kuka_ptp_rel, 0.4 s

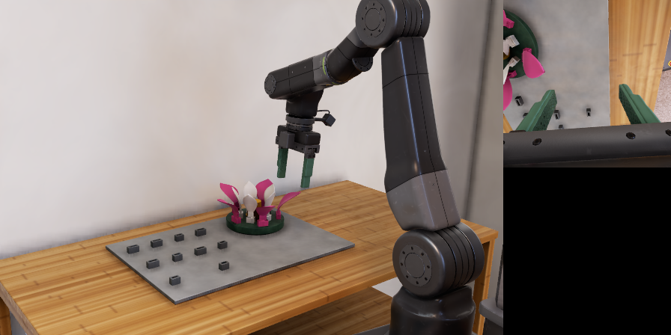R joints -6 27 81 6 71 -94, 540 6 1008, 0 10 -100, -99 -14 -2, 80. Torso joints 410. Base. Camera -652 755 1430, 85 -45 -27, -47 -88 1

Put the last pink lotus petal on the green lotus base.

PTP_REL {A1 0.37, A2 -1.65, A3 1.93, A4 0.01, A5 -0.25, A6 -0.40}
